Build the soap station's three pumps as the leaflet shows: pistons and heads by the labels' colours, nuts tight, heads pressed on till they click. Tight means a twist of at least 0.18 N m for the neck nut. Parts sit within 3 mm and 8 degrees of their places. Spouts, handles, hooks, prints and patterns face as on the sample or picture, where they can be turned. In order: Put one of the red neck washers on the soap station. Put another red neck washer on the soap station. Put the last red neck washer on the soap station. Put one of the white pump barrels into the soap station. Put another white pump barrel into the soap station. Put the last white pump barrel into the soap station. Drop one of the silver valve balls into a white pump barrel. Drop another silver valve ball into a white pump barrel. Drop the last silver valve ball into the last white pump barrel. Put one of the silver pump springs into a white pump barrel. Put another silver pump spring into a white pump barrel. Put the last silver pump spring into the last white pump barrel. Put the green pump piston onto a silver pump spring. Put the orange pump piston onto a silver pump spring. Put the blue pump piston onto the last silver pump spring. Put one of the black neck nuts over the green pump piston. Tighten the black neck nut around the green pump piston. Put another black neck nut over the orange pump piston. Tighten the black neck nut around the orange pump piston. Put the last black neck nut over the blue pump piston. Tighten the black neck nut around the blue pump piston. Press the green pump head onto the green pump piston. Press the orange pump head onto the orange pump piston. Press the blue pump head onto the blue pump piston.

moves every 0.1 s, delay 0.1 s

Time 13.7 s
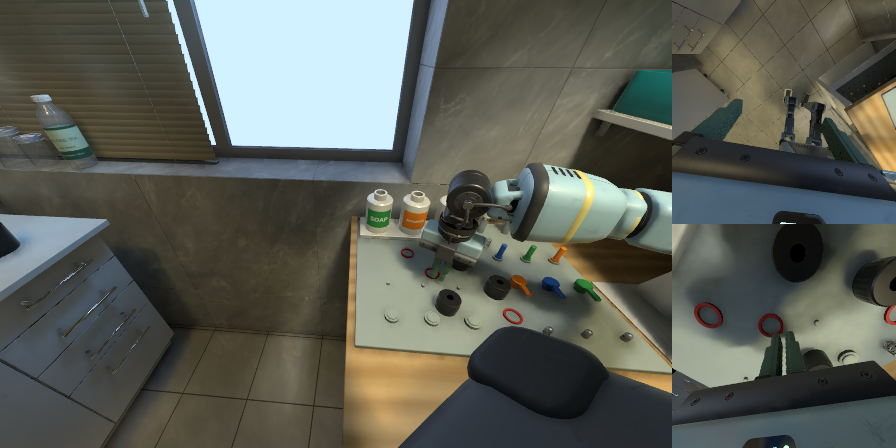C537 R556606343500600500581500441007e621545303 L415528243500600500584500555110e394485170 E467536

hold
hold
hold
R500495500
R500486500
R497476505
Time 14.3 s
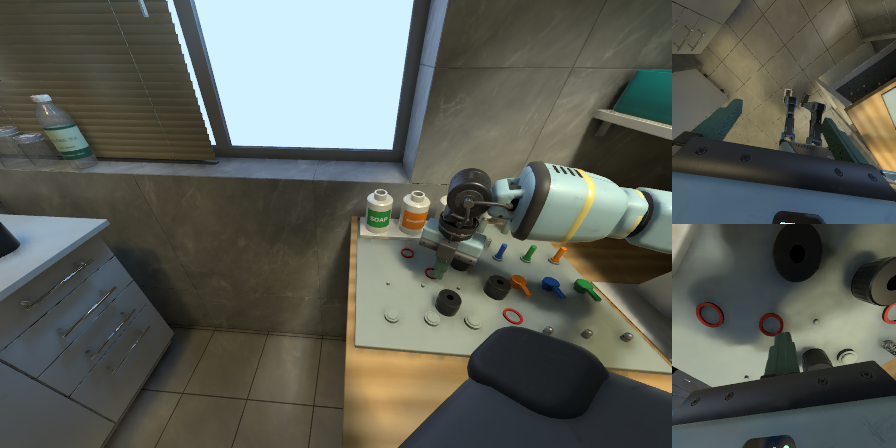C537 R556604343500600500581500441000e621545303 L415528243500600500584500555110e394485170 E467536

R492468514
R488468521
R485475526e481486519 Le500500499
R482479531e477484521
R480477535e472484523
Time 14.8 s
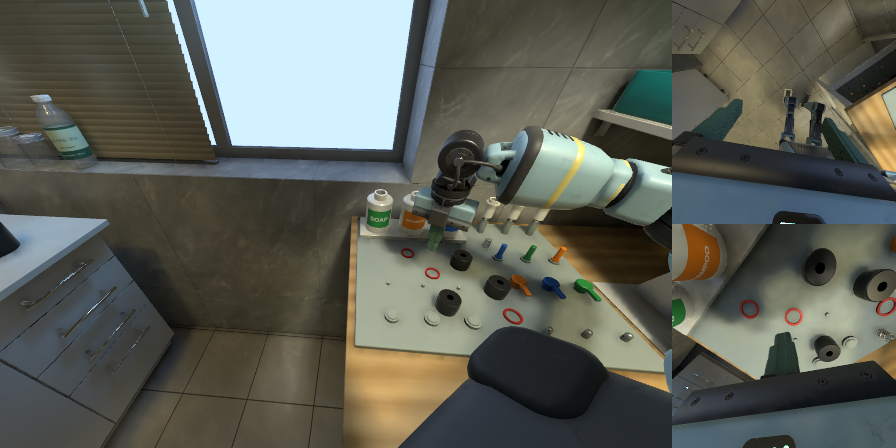C537 R551590351500600499581500441000e615541309 L415528243500600500584500555110e394485170 E467536

R478476537e468483523
R477476539
R477476539
R477477538
R477477538
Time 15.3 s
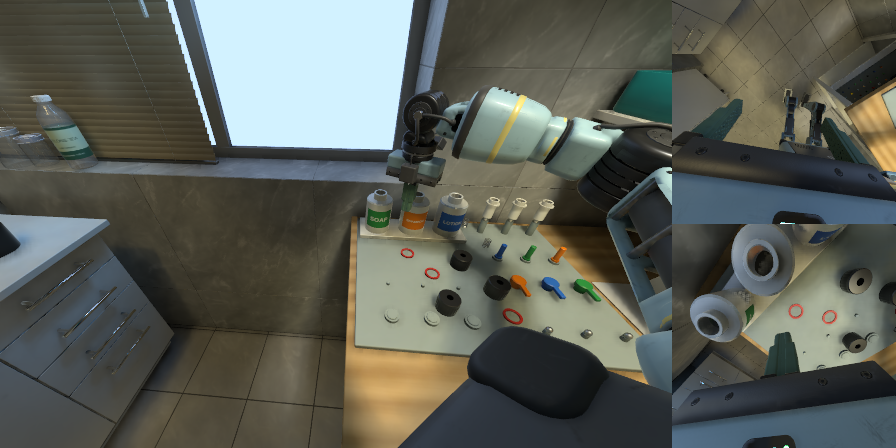C537 R538576374500600499581500441000e597532322 L415528243500600500584500555110e394485170 E467536

R478479538
R481483534
R486489526
R491495517
R496499509
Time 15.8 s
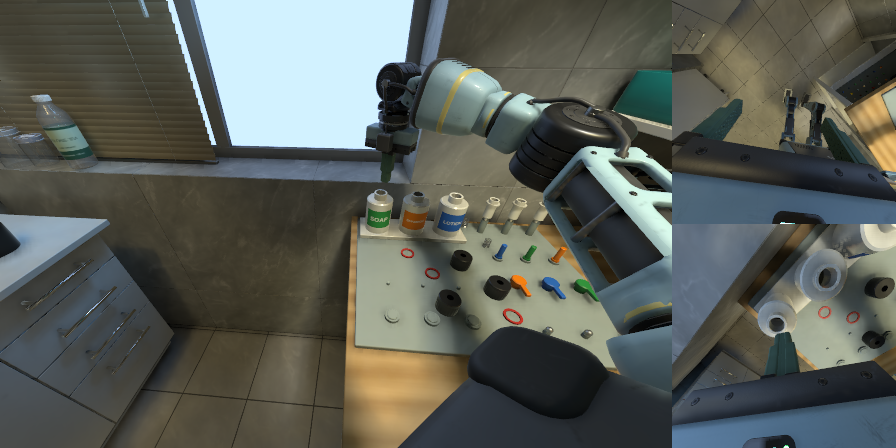C537 R528567391500600499581500441000e573526329 L415528243500600500584500555110e394485170 E467536

R499501504501500500500
hold
hold
hold
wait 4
R502494497e503494498
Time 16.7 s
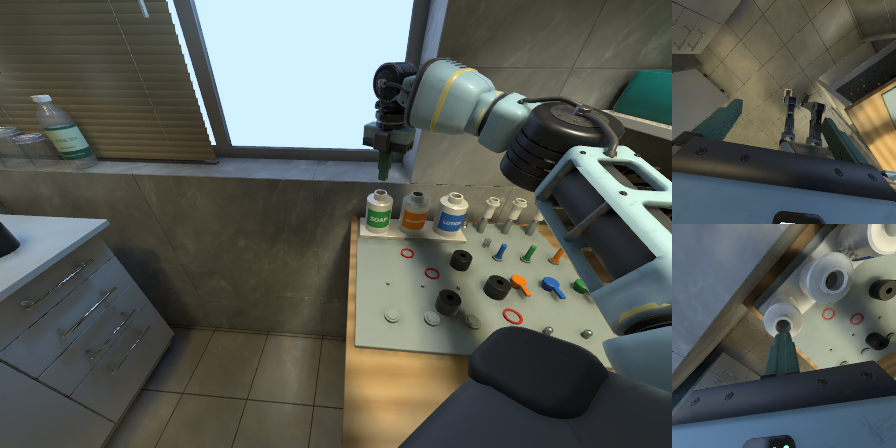C537 R527567392500600500581500441000e570526330 L415528243500600500584500555110e394485170 E467536

R504490493500500500540
R509498485500500500540
R515511477500500500540
R521521469500500500528
R523526463
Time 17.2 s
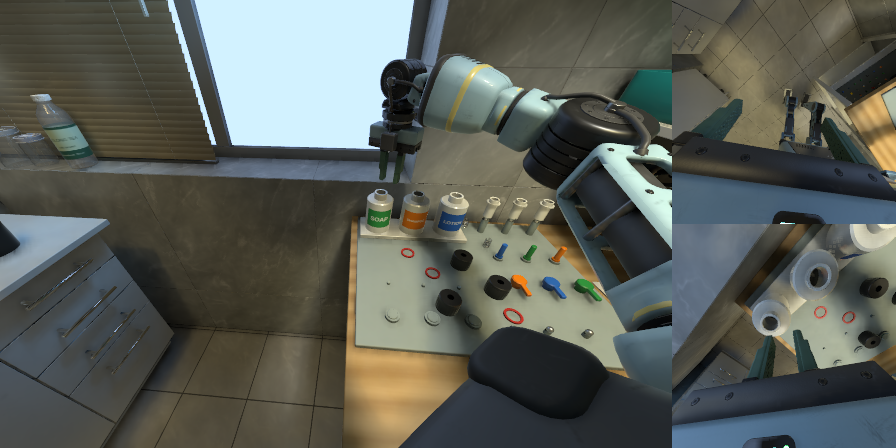C537 R531567386500600500581500442034e579525328 L415528243500600500584500555110e394485170 E467536

R524528461
R524528461
R524529462
R524530463
R523531463499499500500
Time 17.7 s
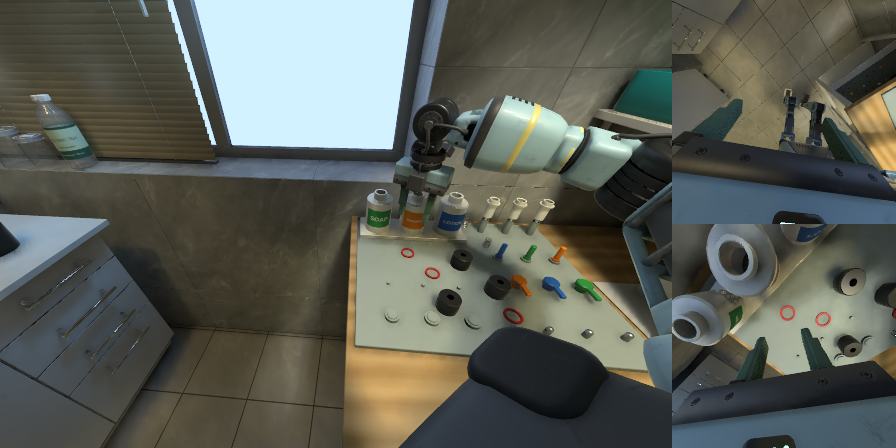C537 R544582366500600501581501441047e604535318 L415528243500600500584500555110e394485170 E467536

R522530465
R517525473
R512519481
R507512489
R503506495
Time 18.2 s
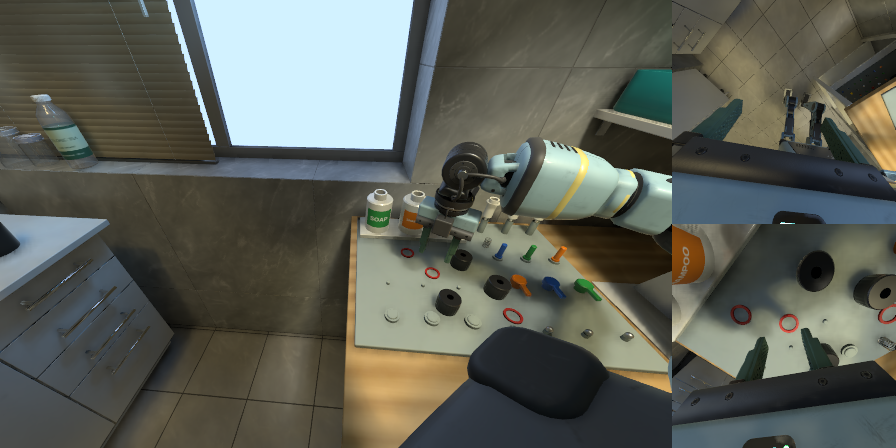C537 R554596349500600500582500442047e618543306 L415528243500600500584500555110e394485170 E467536

hold
hold
R500500500
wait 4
R500510501
R500520501
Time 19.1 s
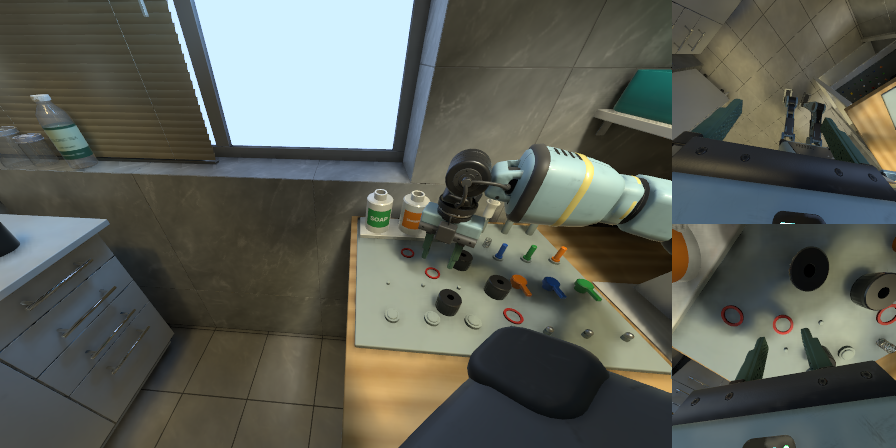C537 R555598348500600500582500442047e619543305 L415528243500600500584500555110e394485170 E467536

R501524501
R501522501
R500515501
R500508501
R500503500
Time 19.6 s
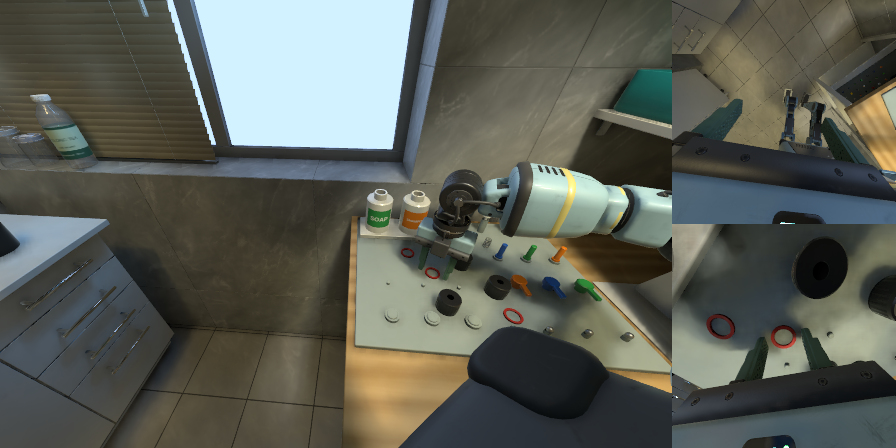C537 R555608349500600500582500442047e618545306 L415528243500600500584500555110e394485170 E467536

hold
hold
hold
R500500500500500500496
hold
R500500500500500500496
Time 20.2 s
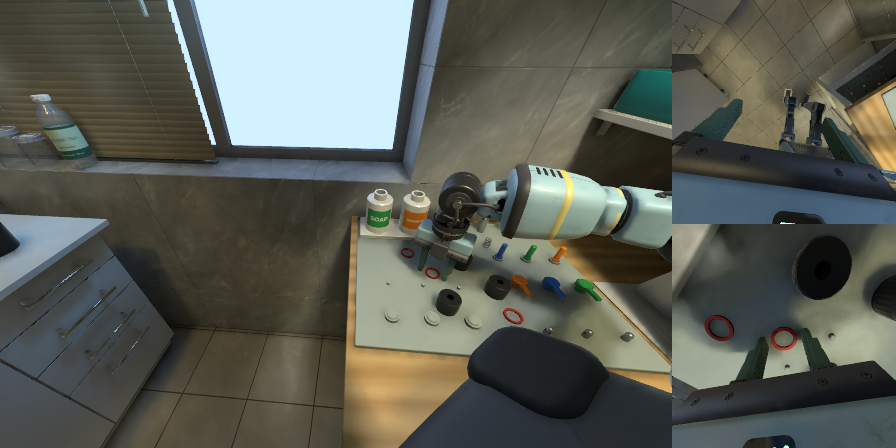C537 R555609349500600500582500442043e618545306 L415528243500600500584500555110e394485170 E467536

R500500500500500500496
hold
R500500500500500500496
hold
R500500500500500500496
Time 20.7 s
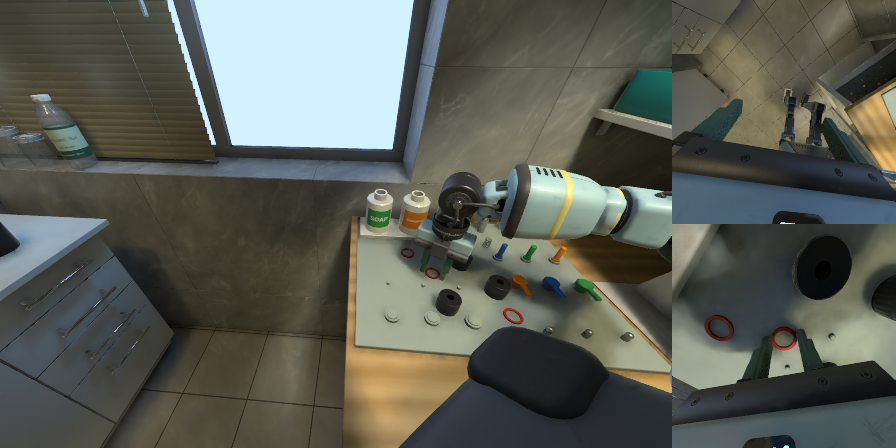C537 R555609349500600500582500442035e618545306 L415528243500600500584500555110e394485170 E467536

hold
R500500500500500500496
R500495500
R500486501
R498474503
R495462507e495490505
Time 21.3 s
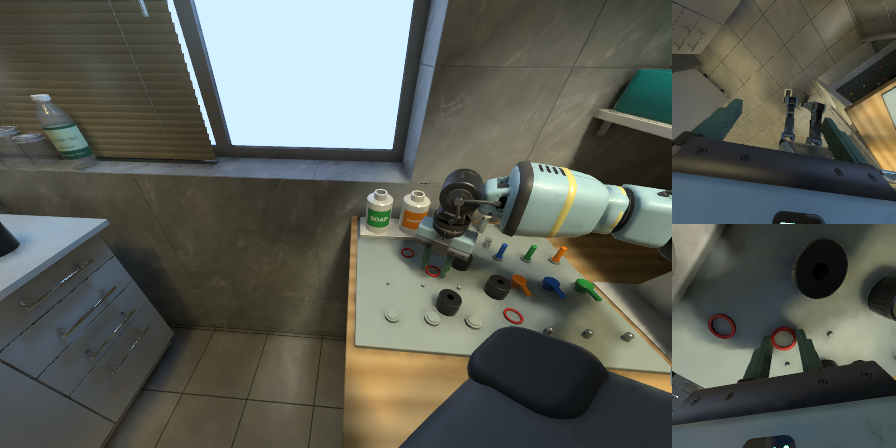C537 R555606349500600500582500442034e619544306 L415528243500600500584500555110e394485170 E467536

R491459514e489486511 Le499498500
R487464520e482485515
R485473524
R483478526
R481481529
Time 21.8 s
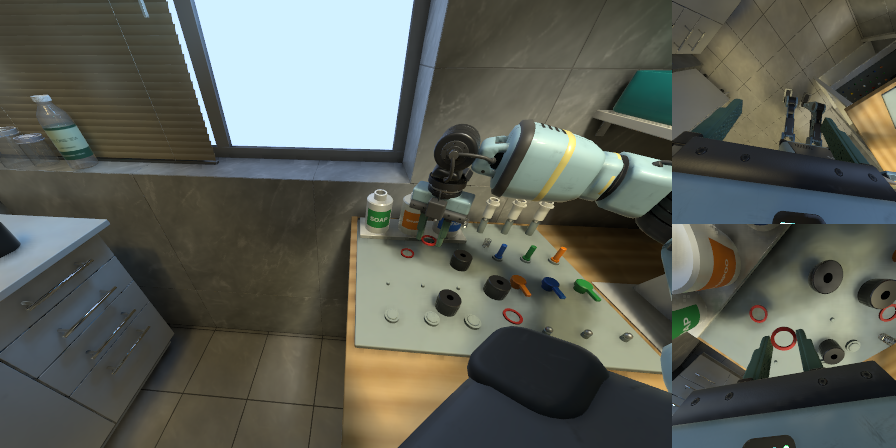C537 R550588357500600500582500442034e612538312 L415528243500600500584500555110e394485170 E467536

R478479534
R476478538
R475477539e459484520
R475479539e455482518
R476480538
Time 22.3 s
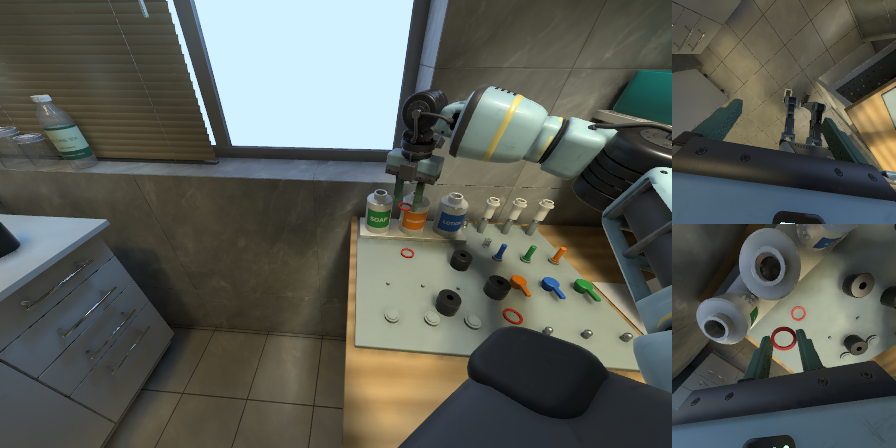C537 R538576376500600499582500442034e593531324 L415528243500600500584500555110e394485170 E467536

R479485534
R483491526
R489496517
R495498510
R499499505
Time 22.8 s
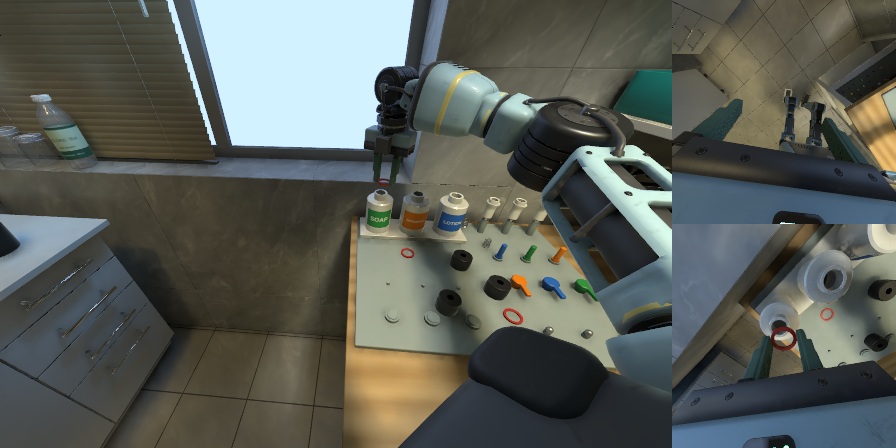C537 R528569392500600499582500442034e571526330 L415528243500600500584500555110e394485170 E467536

hold
R500500500
hold
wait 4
R500508499
R500516499
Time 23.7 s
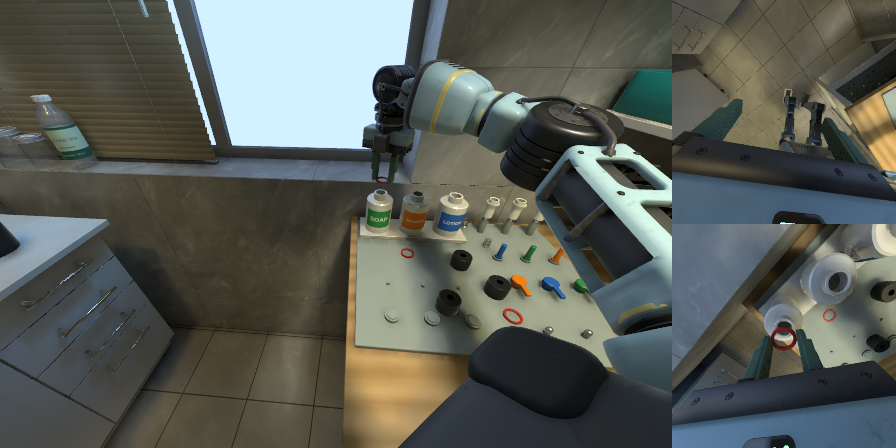C537 R527568393500600500582500442034e570526330 L415528243500600500584500555110e394485170 E467536

R500519500
R500516500
R500511500
R500505500500500500510
R500502500
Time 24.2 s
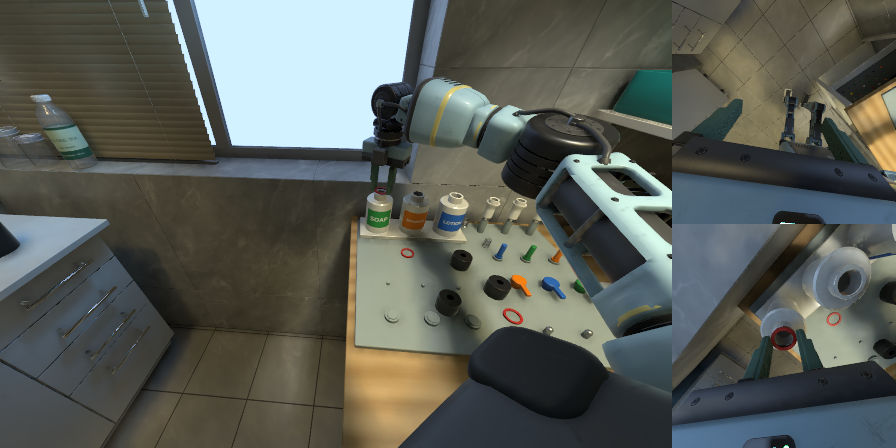C537 R527576393500600500582500442034e571529330 L415528243500600500584500555110e394485170 E467536

hold
hold
hold
hold
R500490499
R501481498500500500503
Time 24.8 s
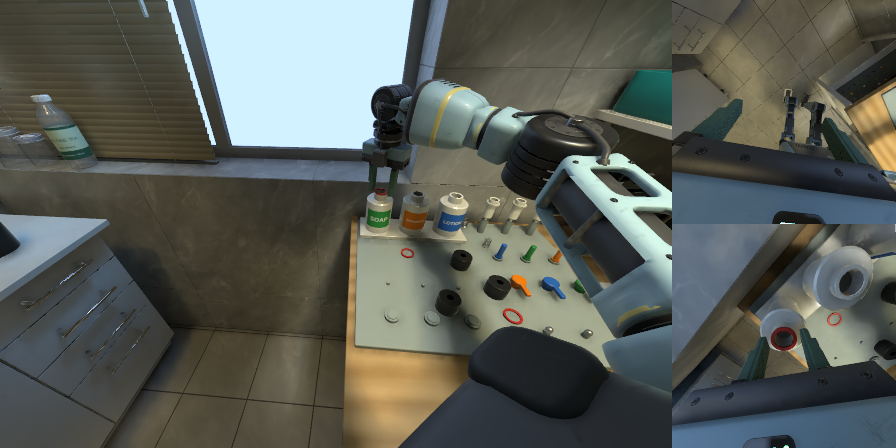C537 R527577393500600500582500442044e572530330 L415528243500600500584500555110e394485170 E467536

R505477492
R510479485
R513488481
R514501480
R517516476
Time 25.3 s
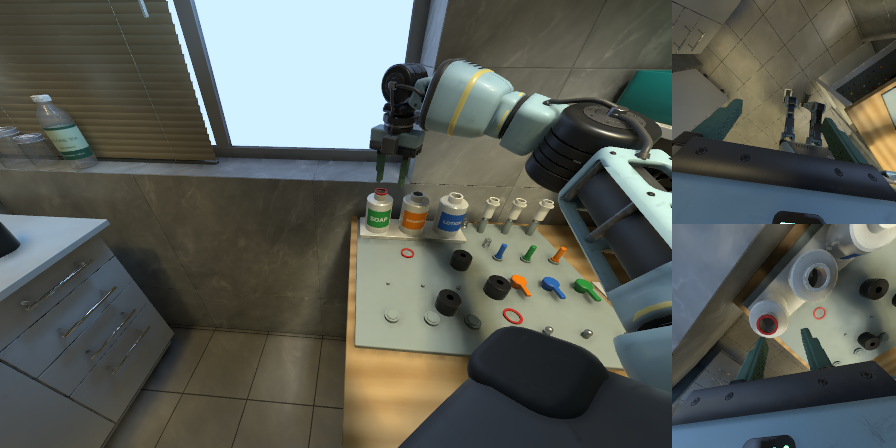C537 R532567386500600500582500442047e578526328 L415528243500600500584500555110e394485171 E467536

R519527472e539511487
R518536472e535512487
R516541475
R514543479
R512542482500501500500
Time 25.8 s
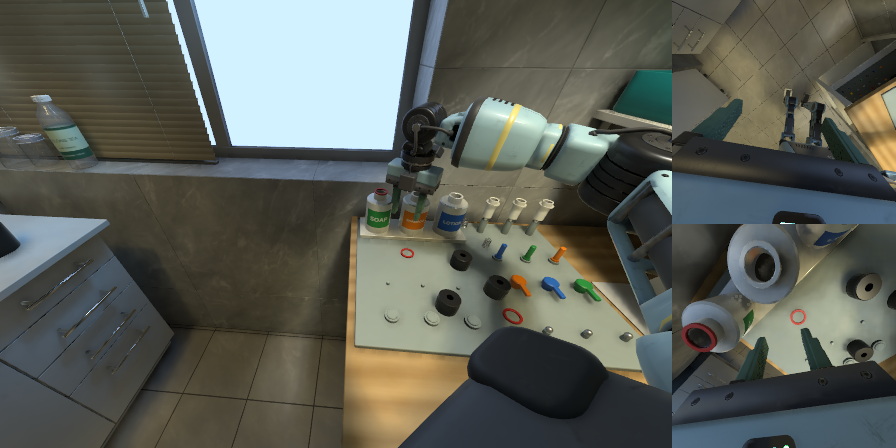C537 R541585372500600500582500442047e597533322 L415528243500600500584500555110e394485170 E467536

R509534487
R506524491
R503514495
R502507498
R500503500
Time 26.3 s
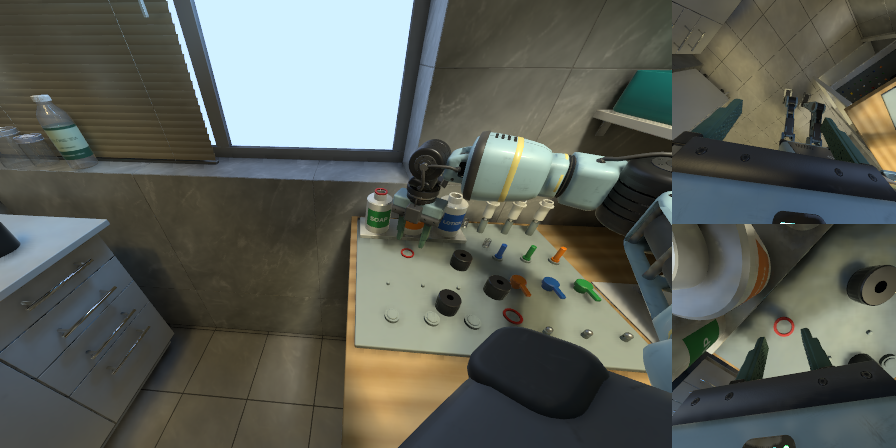C537 R544599367500600500581500441047e604539318 L415528243500600500584500555110e394485170 E467536

R500501500
hold
hold
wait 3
R500508500
R499517500500499500500
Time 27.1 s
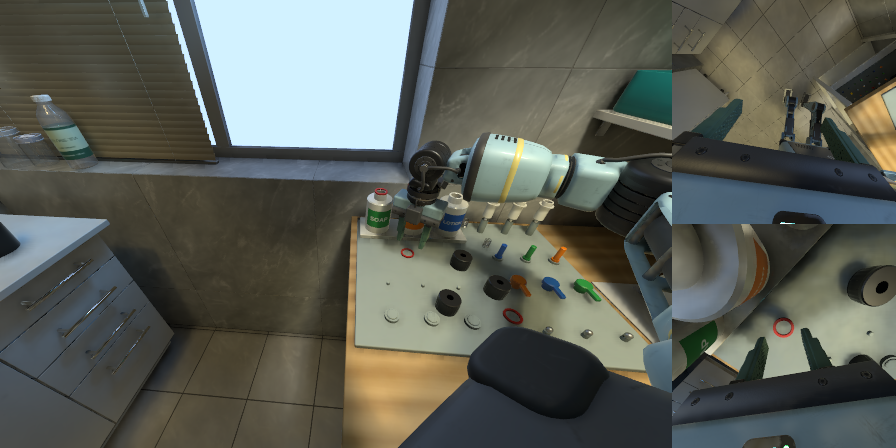C537 R545600367500600500581500441047e604539318 L415528243500600500584500555110e394485170 E467536

R500521500499499500500
R500519501
R500513500
R500506500
hold
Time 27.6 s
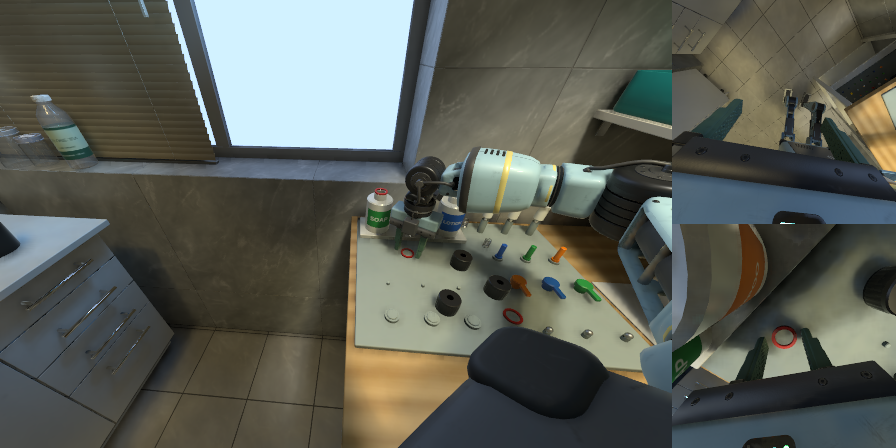C537 R544608367500600500582500442047e603542319 L415528243500600500584500555110e394485170 E467536

R500501500
hold
hold
hold
R500500500500500500496
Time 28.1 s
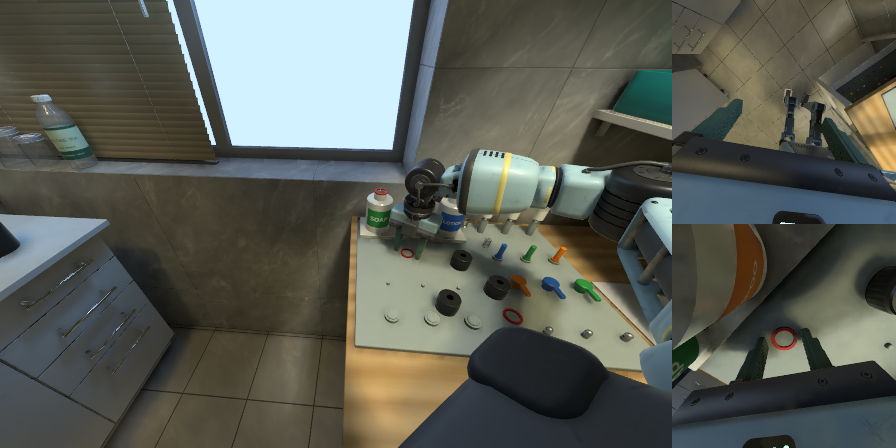C537 R544609367500600500582500442047e603542319 L415528243500600500584500555110e394485170 E467536

hold
R500500500500500500496
hold
R500500500500500500496
hold
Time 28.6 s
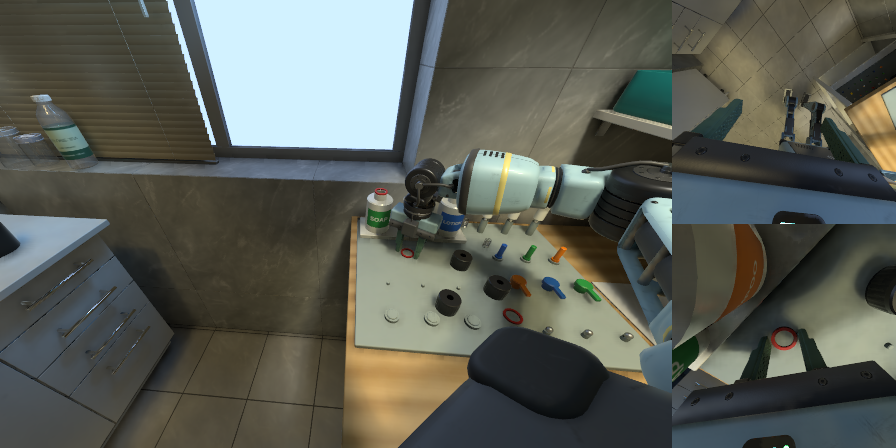C537 R544609367500600500582500442035e603542319 L415528243500600500584500555110e394485170 E467536

R500500500500500500496
hold
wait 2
R500495500500500500496
R500486500
R501475501
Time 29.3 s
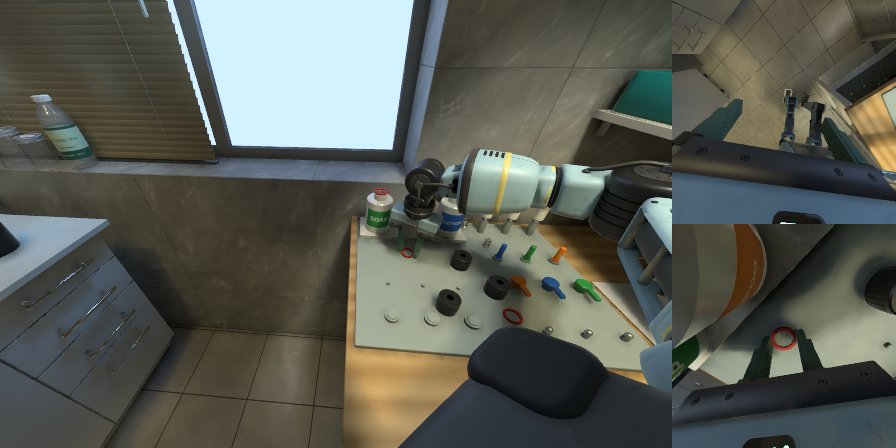C537 R544609367500600500582500442034e603542319 L415528243500600500584500555110e394485170 E467536

R501463503e501488499 Le500500499
R501455505e499485499
R502452508
R503456512
R504464515
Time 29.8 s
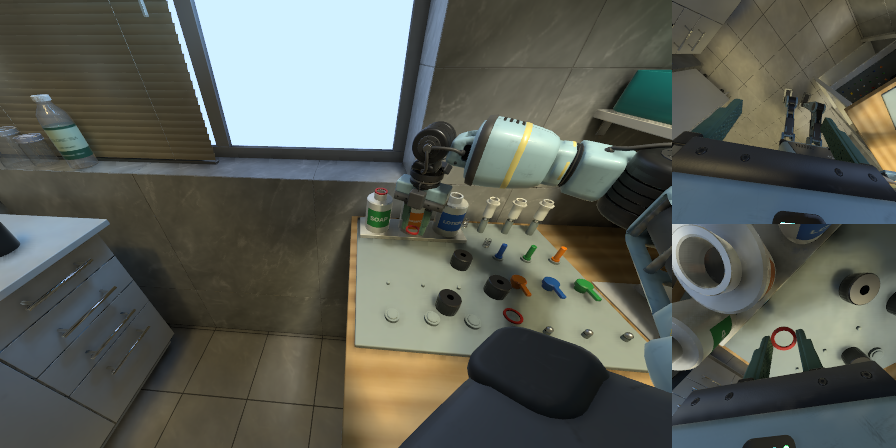C537 R545588369500600500582500442033e603536319 L415528243500600500584500555110e394485170 E467536

R505472516
R505477517
R507480522
R510481530
R510485532
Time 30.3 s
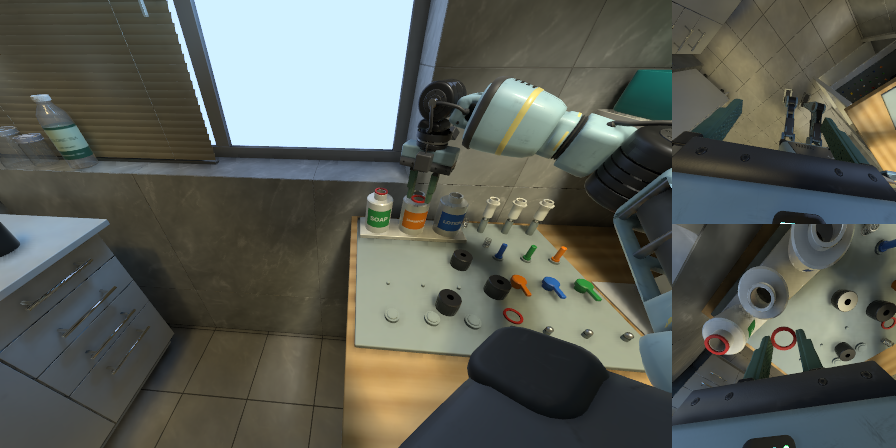C537 R548572378500600499582500442033e597531321 L415528243500600500584500555110e394485170 E467536

R508492527
R505498518
R503500510
hold
R500500501501500500500
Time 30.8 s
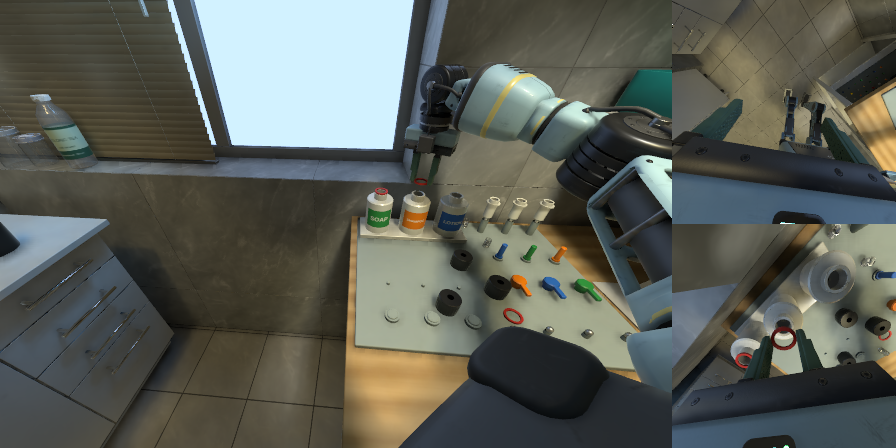C537 R552568390500600499582500442033e589528325 L415528243500600500584500555110e394485170 E467536

hold
hold
hold
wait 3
R500508500e501499500
R500516500
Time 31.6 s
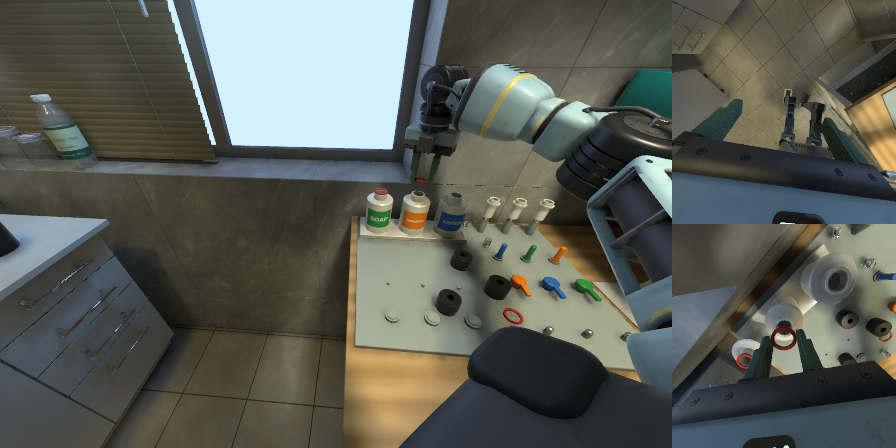C537 R552568390500600500582500442033e589529325 L415528243500600500584500555110e394485170 E467536

R501519500
R501517499
R500511500
R500506500500500500511
hold
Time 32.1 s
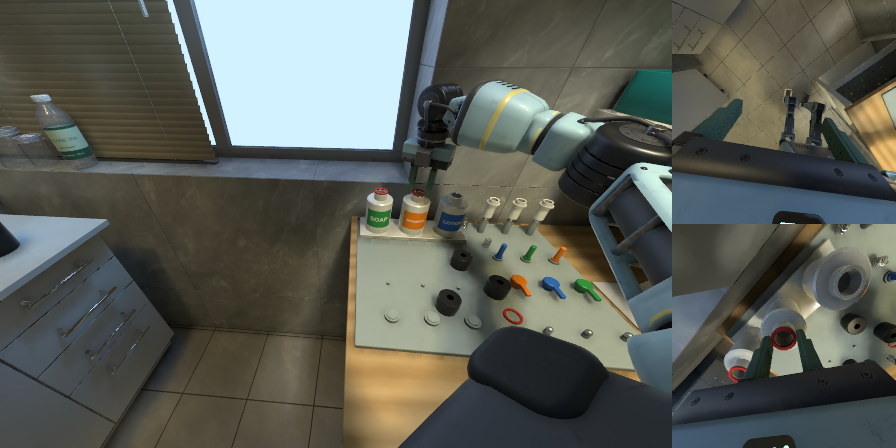C537 R552576390500600500582500442033e591531325 L415528243500600500584500555110e394485170 E467536

R500501500
hold
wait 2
R500491499
R501482497500500500503
R505480490
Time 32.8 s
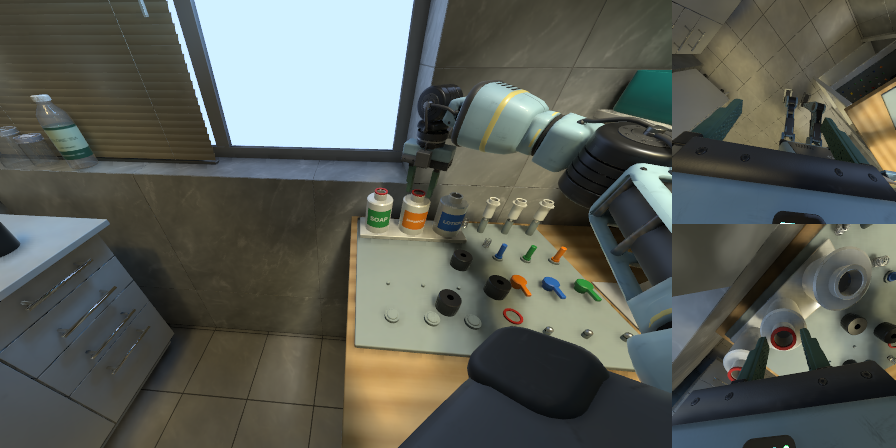C537 R552576390500600500582500442044e591531325 L415528243500600500584500555110e394485170 E467536

R509486482
R513497476
R514508472
R517515466
R520518461
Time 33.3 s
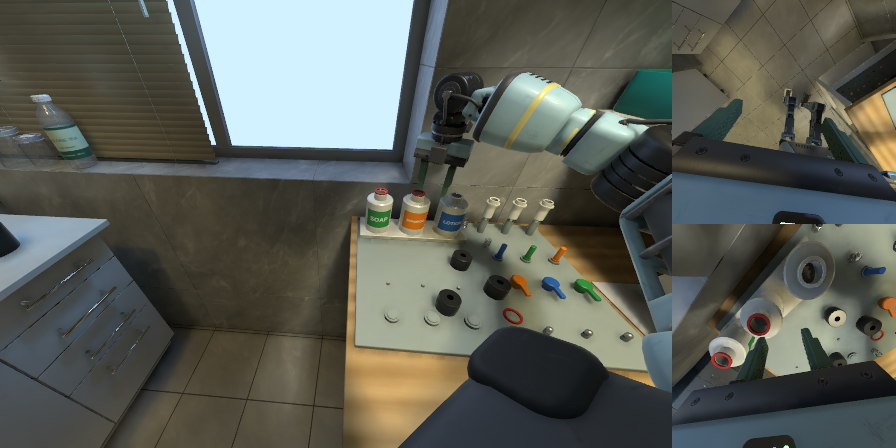C537 R557571380500600500582500442047e602532319 L415528243500600500584500555110e394485170 E467536

R521519458
R521519458
R521519458
R521520458
R521520458
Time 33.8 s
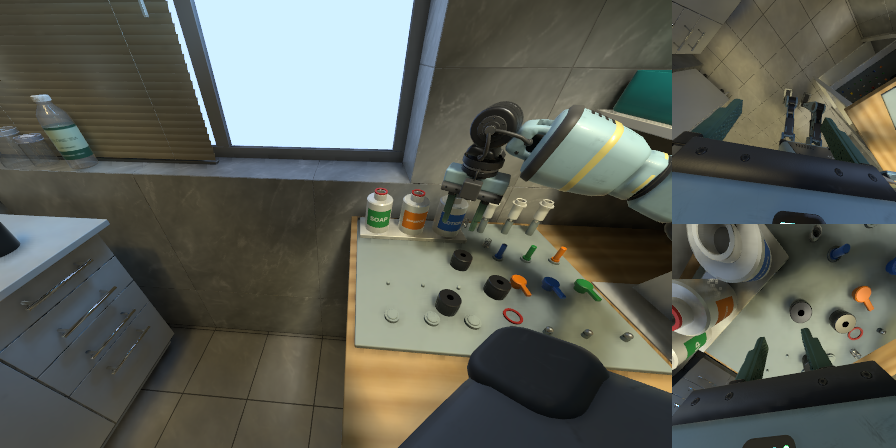C537 R567580360500600501582500442047e621542303 L415528243500600500584500555110e394485170 E467536

R521519458e523521463
R521519458e521518461
R521519459e518517459
R520518460
R519517462
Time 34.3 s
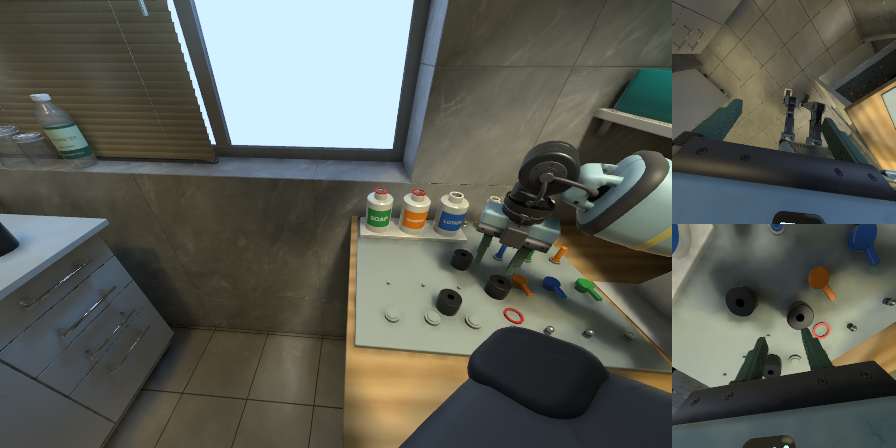C537 R580592335500600501581500442047e634552282 L415527243500600500584500555110e394485170 E467536

R515514469
R510510479e506500474
R506505488e504496484
R503502494
R501501498
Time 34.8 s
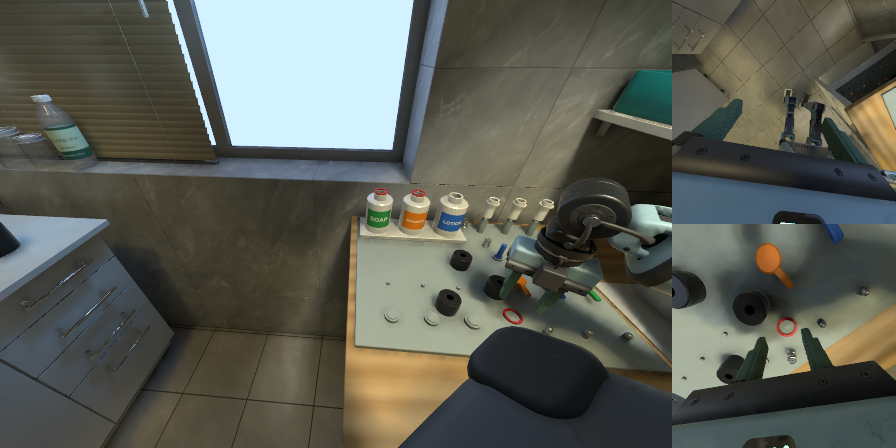C537 R587599320500600500582500442047e638555264 L415528243500600500584500555110e394485170 E467536

hold
hold
hold
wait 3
R500509500
R500518500
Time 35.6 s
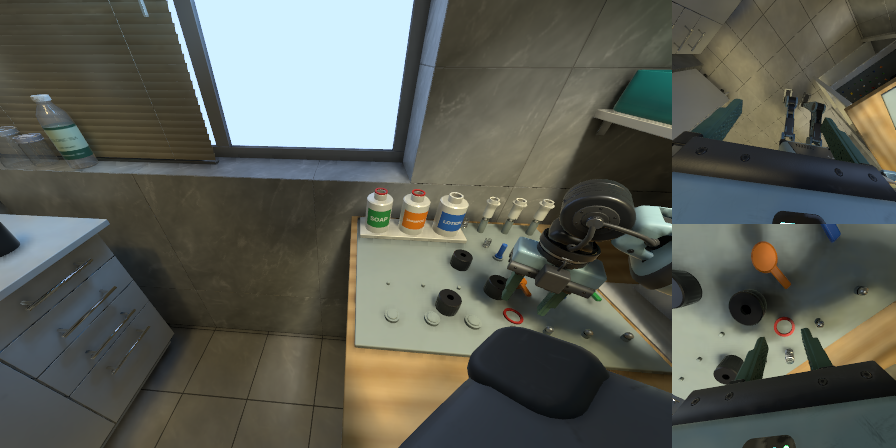C537 R587599320500600500582500442047e639555264 L415528243500600500584500555110e394485170 E467536

R501522500
R501521499e499503498
R500514499e500503498
R500507500500500500500
hold
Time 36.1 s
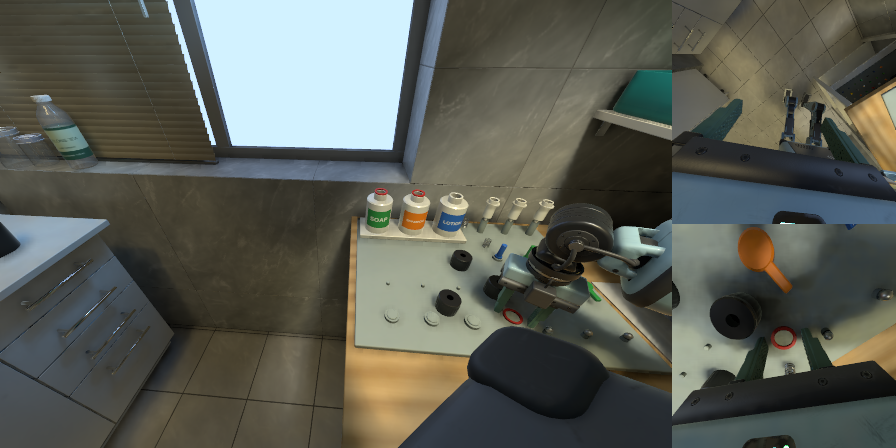C537 R587609320500600500582500442047e639555262 L415528243500600500584500555110e394485170 E467536

hold
hold
R500500500500500500496
hold
R500500500500500500496
hold
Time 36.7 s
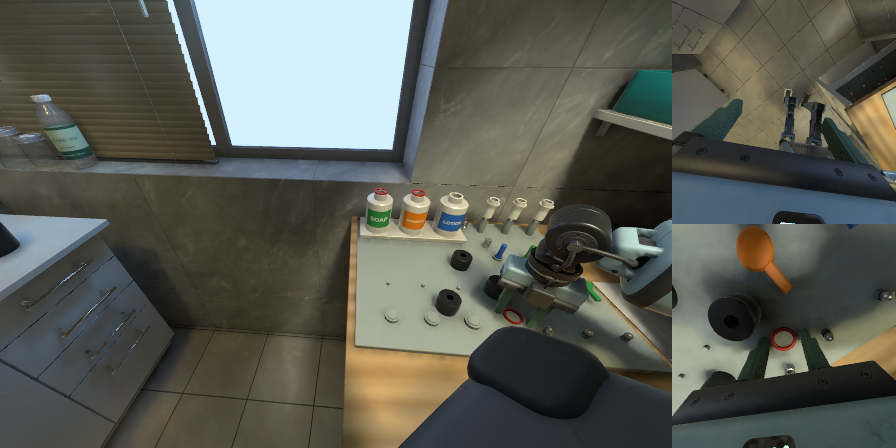C537 R587610320500600500582500442040e639555263 L415528243500600500584500555110e394485170 E467536

R500500500500500500496
hold
R500500500500500500496
hold
R500500500500500500496
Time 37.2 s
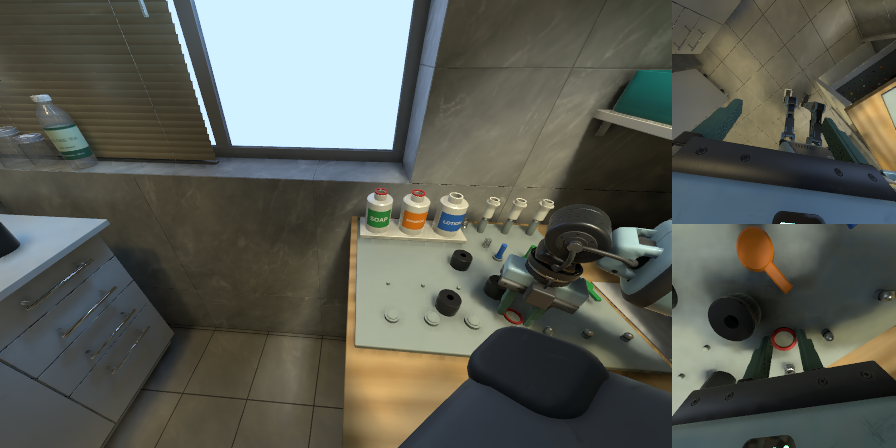C537 R587610320500600500582500442034e639555263 L415528243500600500584500555110e394485170 E467536

hold
R500495500
R500486501
R499476507
R497469515e497498518
R496470523e494497527
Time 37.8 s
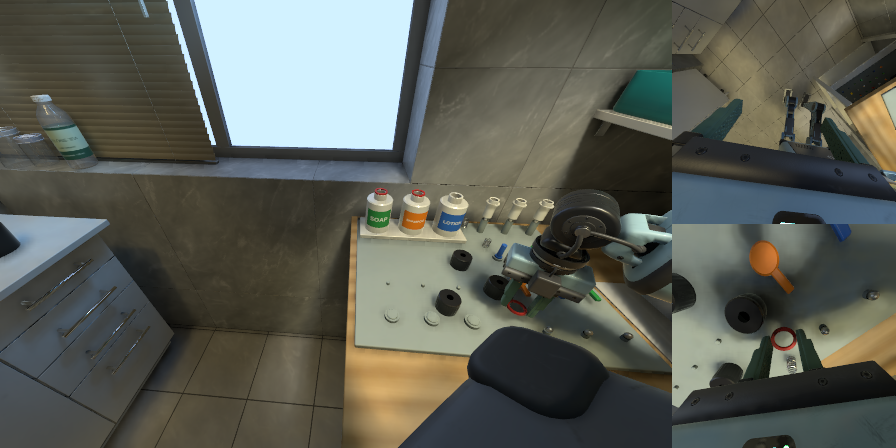C537 R587602322500600500581500442034e639554264 L415528243500600500584500555110e394485170 E467536

R496477528e493495529
R495481534
R493479540
R493478544
R493478546
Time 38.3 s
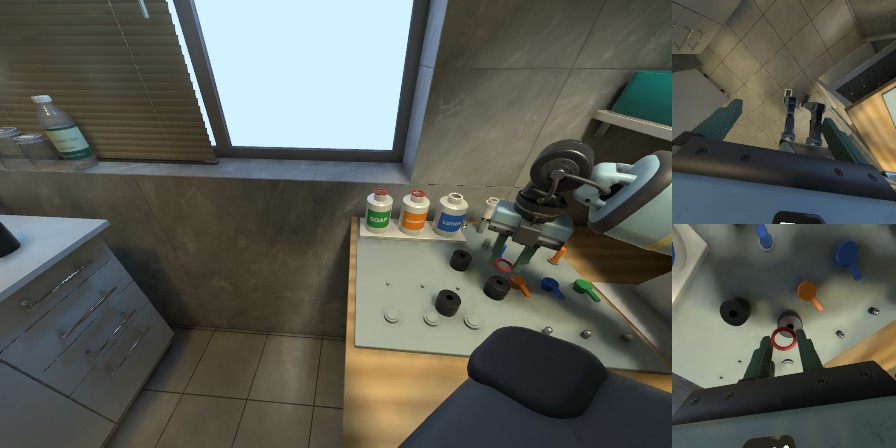C537 R584590337500600499582500442034e634551281 L415528243500600500584500555110e394485170 E467536

R493479546
R493479546
R493479547
R493480548
R493482548
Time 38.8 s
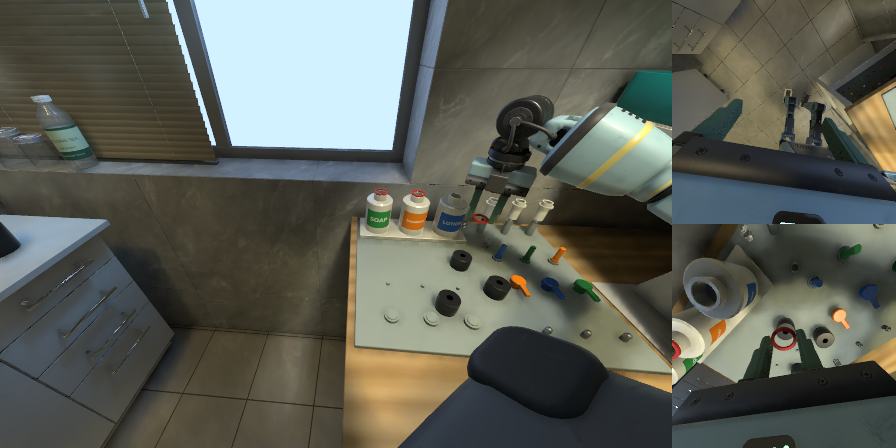C537 R580577365500600499582500442034e622543302 L415528243500600500584500555110e394485170 E467536

R493483547
R494485540e467485527
R496489531e473487520
R498493521e482491512
R499497511
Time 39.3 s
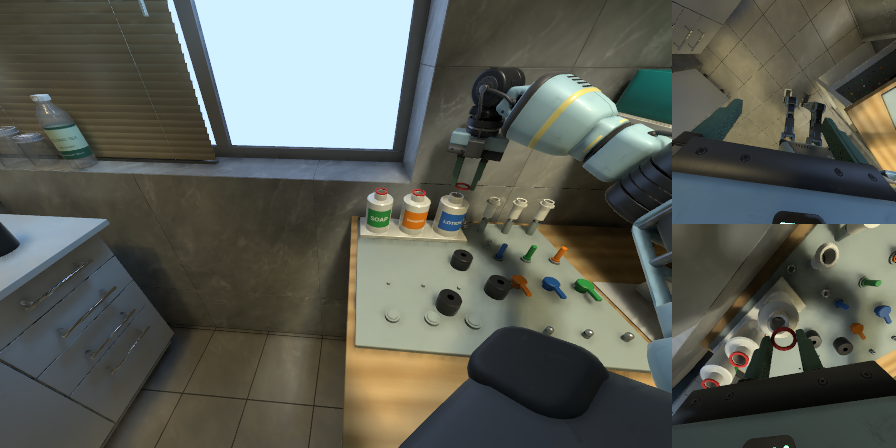C537 R577569385500600499582500442034e605535317 L415528243500600500584500555110e394485170 E467536

R500499505
hold
hold
hold
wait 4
R500508499
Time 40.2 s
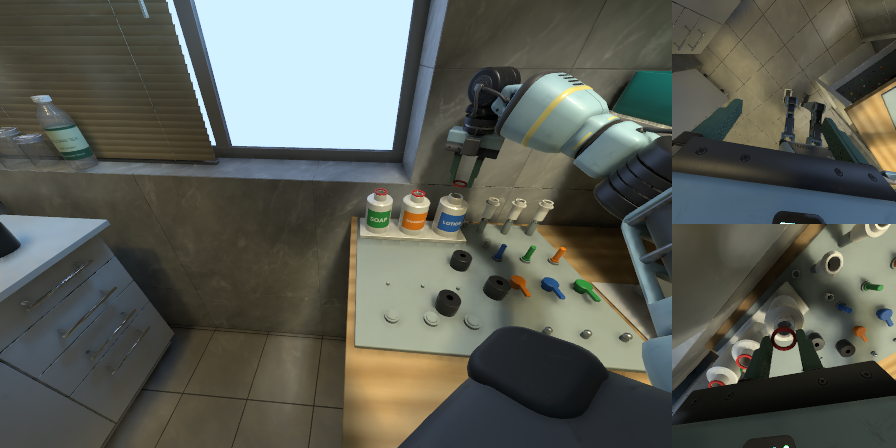C537 R577569388500600500582500442034e602534319 L415528243500600500584500555110e394485170 E467536

R501515499
R501518500
R500517500
R500512500
R500506500500500500510
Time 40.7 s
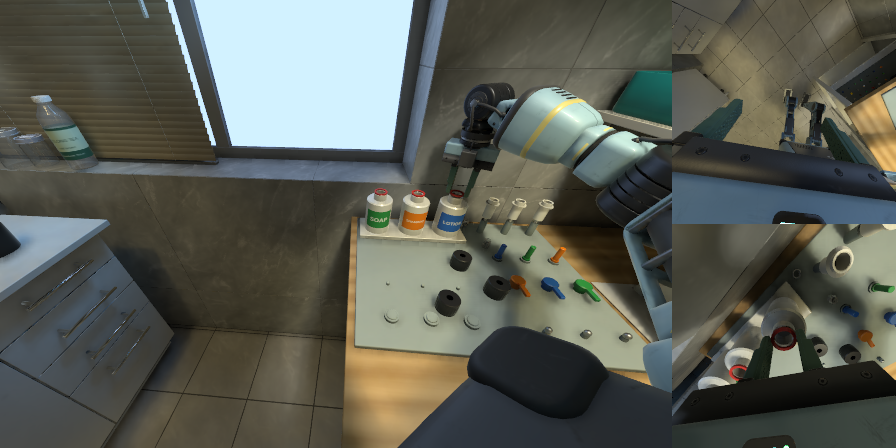C537 R577576388500600499582500442034e604537318 L415528243500600500584500555110e394485170 E467536

hold
hold
hold
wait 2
R501492500
R503484500500499500496
